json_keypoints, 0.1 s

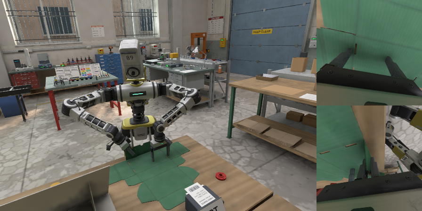R 358 -85 861, -13 49 -86, -96 -29 -2, 9. L 405 89 835, 1 0 -100, 32 -95 0, 100. Base. Camera 1390 -75 1541, -93 16 -34, 19 98 -5
{"right": {"points": [373.0, -143.2, 964.8, 371.7, -80.5, 861.4, 343.6, -89.0, 860.8]}, "left": {"points": [404.4, 88.7, 954.8, 424.4, 32.1, 834.8, 385.6, 145.6, 834.8]}, "base": [0.0, 0.0, 0.000]}

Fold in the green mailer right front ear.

{"right": {"points": [372.5, -143.3, 963.8, 367.2, -81.9, 860.3, 347.9, -87.6, 859.9]}, "left": {"points": [404.7, 91.8, 976.8, 422.4, 44.9, 856.8, 388.4, 138.9, 856.8]}, "base": [0.1, 0.1, 0.000]}
